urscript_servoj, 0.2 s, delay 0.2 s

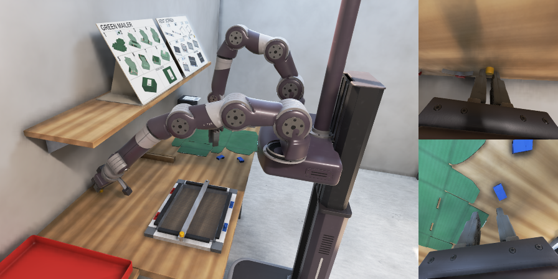R joints 2 28 36 107 1 10 -42, 375 -199 79, 0 0 -100, -63 78 0, 33. L joints 9 85 8 43 71 21 -93, 724 216 22, 62 -25 -75, 37 93 0, 13. Torso joints 823. Base. Camera 109 981 681, 21 -87 -44, -97 -26 4
servoj([0.0345, 0.4957, 0.6199, 1.8593, 0.0136, 0.1658, -0.7295]) # right
rq_move(166) # right
servoj([0.1556, 1.4846, 0.1311, 0.7448, 1.2347, 0.3692, -1.6285]) # left
rq_move(219) # left
set_torso([0.823])
set_base([0.000, 0.000, 0.0000])

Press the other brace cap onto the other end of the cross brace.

servoj([0.0328, 0.4956, 0.6201, 1.8597, 0.0032, 0.1645, -0.7196]) # right
servoj([0.1566, 1.3925, 0.1821, 0.7986, 1.2661, 0.3658, -1.6631]) # left
rq_move(255) # left
